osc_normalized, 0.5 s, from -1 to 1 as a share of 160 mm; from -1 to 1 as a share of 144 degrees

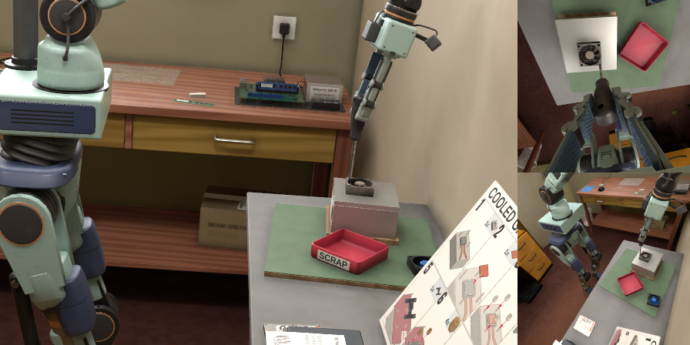R 605 -87 274, -26 -1 -97, 5 -100 0, 30. Base. Camera 226 -1705 708, 11 94 -34, 99 -8 8

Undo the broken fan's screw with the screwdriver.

[-0.012, 0.028, 0.002, 0.002, 0.002, 0.308, 1.00, 0.000, 0.000, 0.000]
